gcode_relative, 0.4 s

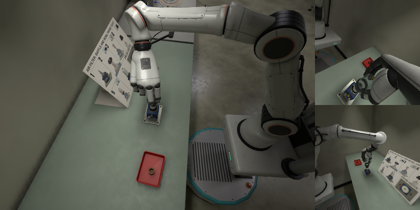R 578 -88 185, -1 1 -100, -19 98 1, 42, tips 21 34 176, 34 97 178, 9 97 178, -14 61 79, -31 60 72. Base. Camera 543 301 722, 2 -53 -85, -100 -5 1

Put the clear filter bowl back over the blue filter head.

G91 G1 X-0.3 Y0.2 Z-12.7 A0.0 B0.0 C0.0 S27.1
